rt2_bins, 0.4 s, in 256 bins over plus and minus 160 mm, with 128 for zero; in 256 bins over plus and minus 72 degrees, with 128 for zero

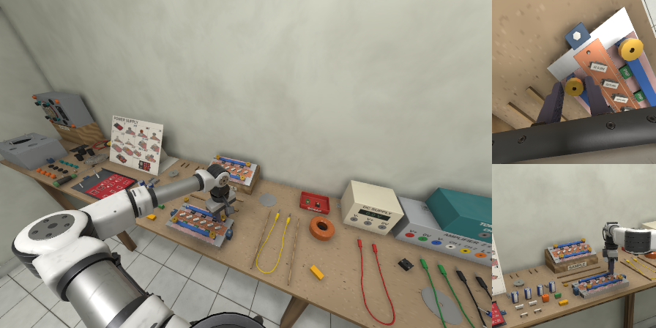R 688 -37 56, 1 1 -100, -49 87 0, 32. Base. Camera 254 -22 635, 78 -21 -59, -25 -97 0

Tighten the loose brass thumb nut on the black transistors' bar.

0 128 128 128 127 128 208 181 128 128 128
